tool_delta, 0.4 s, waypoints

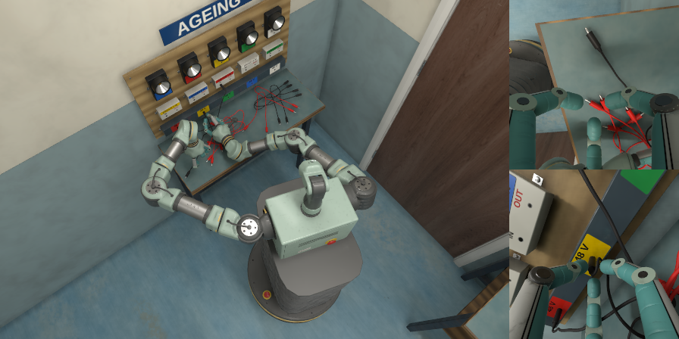R -268 1392 985, -60 1 80, 0 100 -1, 19, tips 0 -17 147, 15 9 147, -16 9 147. L -307 1408 771, 0 100 0, -87 0 50, 30, tips 0 23 133, 20 -12 132, -20 -11 133. Base. Camera 2298, -3 89 45, 100 3 0

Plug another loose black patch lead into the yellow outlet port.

R499498476501500500499t500498500i500500500m500500500 L500500501500500500501t500500500i500501500m500500500 B500500500
